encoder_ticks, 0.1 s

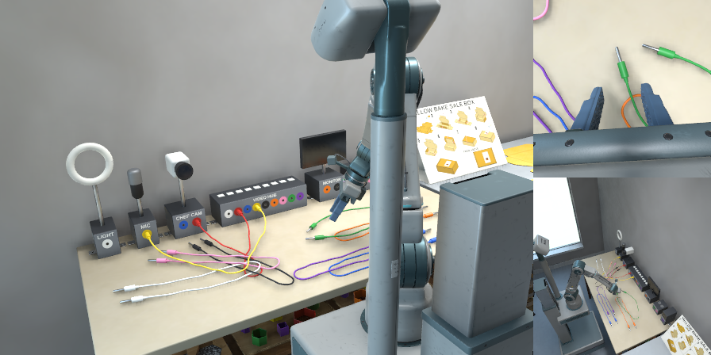R joints 32 16 5 123 41 46 -114, 473 -93 92, 27 41 -87, 84 -54 0, 44. Torso joints 420. Base. Camera -633 593 703, 86 -37 -35, -41 -91 -6
2407,2227,2100,3449,2511,2566,746,44,420,0,0,2048

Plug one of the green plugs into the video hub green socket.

2407,2231,2101,3448,2511,2565,743,44,420,0,0,2048
